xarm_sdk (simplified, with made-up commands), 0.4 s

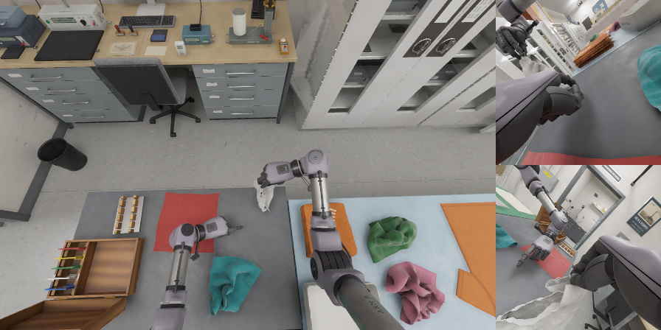R 458 -71 1014, -2 47 -88, -15 87 46, 0, tips 15 37 125, 21 49 125, 5 51 126, -12 43 56, -28 40 51. L 311 84 828, 11 -34 -93, -28 89 -36, 0, tips 33 -78 94, 26 -110 121, 5 -40 64, -11 -37 59, -27 -37 55. Base. Camera 220 -2 1737, 41 -1 -91, -3 -100 0
right.set_servo_cartesian([457.8, -71.3, 1014.1, 152.3, 3.1, -171.8])
right.set_gripper_position(0)
right.move_thumb(14.5, 37.5, 125.3)
right.move_index(20.6, 49.4, 125.3)
right.move_middle(5.0, 50.7, 126.1)
right.move_ring(-11.8, 43.5, 55.5)
right.move_little(-27.7, 40.0, 50.6)
left.set_servo_cartesian([311.4, 83.6, 827.5, -159.1, 0.2, -162.5])
left.set_gripper_position(0)
left.move_thumb(32.8, -78.1, 94.2)
left.move_index(26.4, -110.0, 121.1)
left.move_middle(5.0, -40.4, 63.8)
left.move_ring(-11.2, -37.2, 59.0)
left.move_little(-26.9, -36.5, 54.8)
base.move(0.0, 0.0, 0.0)

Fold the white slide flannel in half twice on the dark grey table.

right.set_servo_cartesian([428.7, -88.1, 1064.9, 145.6, 1.5, -173.5])
right.move_thumb(18.1, 67.2, 112.7)
right.move_index(19.7, 35.3, 119.6)
right.move_middle(5.0, 36.3, 118.1)
right.move_ring(-11.6, 43.6, 55.5)
right.move_little(-27.4, 39.7, 50.9)
left.set_servo_cartesian([311.4, 83.3, 827.5, -159.1, 0.3, -162.4])
left.move_thumb(33.4, -78.8, 94.3)
left.move_index(26.0, -109.2, 121.5)
left.move_middle(5.0, -40.4, 63.7)
left.move_ring(-11.5, -36.8, 59.5)
left.move_little(-26.7, -36.6, 54.7)
base.move(0.0, 0.1, 0.0)
